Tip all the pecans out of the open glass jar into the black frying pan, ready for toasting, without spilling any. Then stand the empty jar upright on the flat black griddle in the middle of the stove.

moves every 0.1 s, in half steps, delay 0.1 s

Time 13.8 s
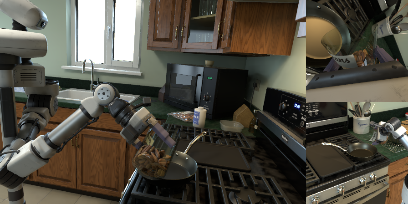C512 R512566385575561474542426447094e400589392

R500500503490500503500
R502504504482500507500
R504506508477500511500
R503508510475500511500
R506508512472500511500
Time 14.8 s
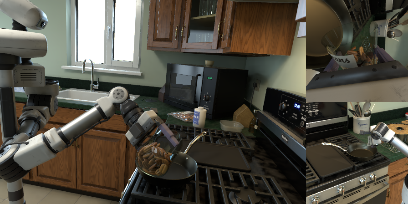C512 R515571390565558450555419478094e403581390

R507512518475500511500
R505510514476500509500
R503508510478500509500e508466496
R501506508478500509500e503450492
R499502504481500509500e500448493
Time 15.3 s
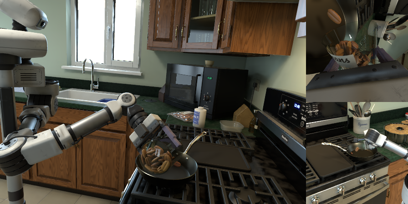C512 R516574394560551439561421495094e406574389

R499498502482500507500e499456494
R500494497485500507500e502458497
R500494497485500507500e498460496
R497492498486500505500e499460494
R497492498488500506500e500458497
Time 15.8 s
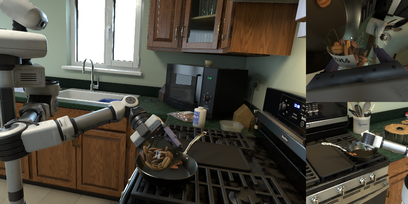C512 R516573393558545432565425506094e406563388

R497494498488500506500e498464499
R500492497488500506500e500462500
R498492496489500504500e503470502
R498492496489500504500
R498492499486500505500e503476502
